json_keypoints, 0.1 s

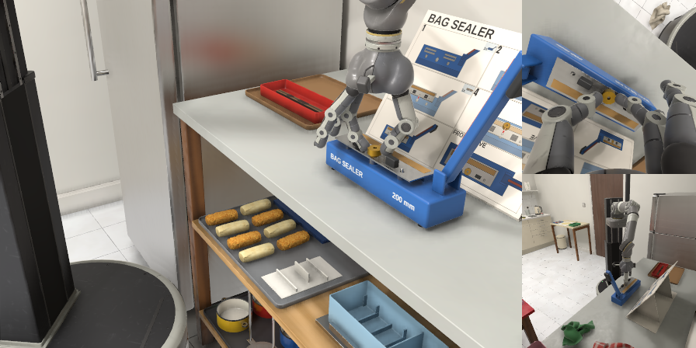R 745 -174 95, 0 0 -100, -92 40 0, 20, tips 0 -23 176, 30 95 176, 0 20 178, -30 96 176. Base. Camera 666 -1195 547, -11 88 -46, 99 12 -1
{"arm": {"points": [744.5, -173.6, 215.5, 763.1, -181.9, 95.5, 726.3, -165.8, 95.4], "thumb": [0.0, -23.0, 175.7], "index": [30.3, 95.0, 176.3], "middle": [0.0, 20.5, 178.3], "ring": [-30.3, 95.9, 175.8]}, "base": [0.0, 0.0, 0.000]}

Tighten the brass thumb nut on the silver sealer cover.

{"arm": {"points": [744.5, -172.9, 216.3, 756.5, -178.0, 96.3, 733.0, -167.9, 96.3], "thumb": [0.0, -20.0, 174.8], "index": [30.3, 94.9, 176.4], "middle": [0.0, 15.5, 176.8], "ring": [-30.3, 95.6, 175.9]}, "base": [0.1, 0.0, 0.000]}
